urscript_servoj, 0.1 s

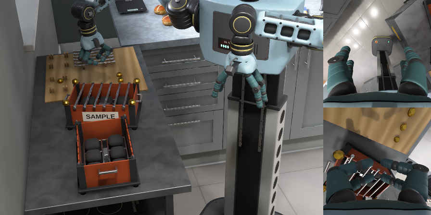R joints 60 132 -77 116 -75 81 10, 179 -549 162, -13 6 -99, -89 43 15, 12, tips 19 -14 109, 19 14 109, -19 14 109, -19 -14 109. L joints 111 40 -88 111 -69 98 -17, 397 108 296, 0 0 -100, 0 -100 0, 112, tips 19 66 131, 19 -66 131, -19 -66 131, -19 66 131. Torso joints 791. Base. Camera 1499 511 960, -74 -44 -51, -49 87 -4
servoj([1.0523, 2.3022, -1.3495, 2.0324, -1.3108, 1.4124, 0.1819]) # right
rq_move(228) # right
set_thumb([0.019, -0.014, 0.109]) # right
set_index([0.019, 0.014, 0.109]) # right
set_middle([-0.019, 0.014, 0.109]) # right
set_ring([-0.019, -0.014, 0.109]) # right
servoj([1.9346, 0.6902, -1.5331, 1.9360, -1.2075, 1.7175, -0.2913]) # left
rq_move(0) # left
set_thumb([0.019, 0.066, 0.131]) # left
set_index([0.019, -0.066, 0.131]) # left
set_middle([-0.019, -0.066, 0.131]) # left
set_ring([-0.019, 0.066, 0.131]) # left
set_torso([0.791])
set_base([0.000, 0.000, 0.0000])

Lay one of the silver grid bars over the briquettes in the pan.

servoj([1.0673, 2.3827, -1.4252, 1.9737, -1.3485, 1.4031, -0.1701]) # right
rq_move(227) # right
set_thumb([0.019, -0.015, 0.109]) # right
set_middle([-0.019, 0.015, 0.109]) # right
